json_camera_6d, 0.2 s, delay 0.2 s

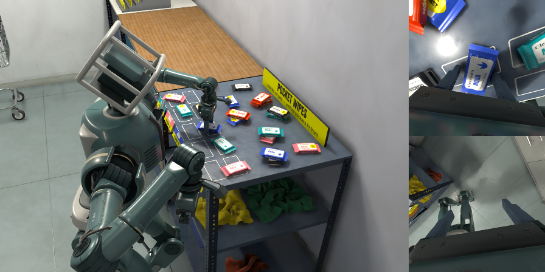R -40 223 1087, -1 81 58, -15 58 -80, 110. L 20 -44 1864, -1 81 58, -25 56 -79, 72. Base. Camera 1065, 1 -81 -58
{"right": {"position": [-0.040, 0.223, 1.087], "rotation": [0.988, 0.100, -0.114, -0.151, 0.575, -0.804], "gripper": 0.110}, "left": {"position": [0.020, -0.044, 1.864], "rotation": [0.968, 0.150, -0.200, -0.250, 0.561, -0.789], "gripper": 0.072}, "base": [0.000, 0.000, 0.000]}

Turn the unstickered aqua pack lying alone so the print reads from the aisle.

{"right": {"position": [-0.040, 0.223, 1.087], "rotation": [0.989, 0.098, -0.114, -0.150, 0.575, -0.805], "gripper": 0.110}, "left": {"position": [0.020, -0.046, 1.863], "rotation": [0.968, 0.150, -0.200, -0.250, 0.560, -0.790], "gripper": 0.043}, "base": [0.000, 0.000, 0.000]}
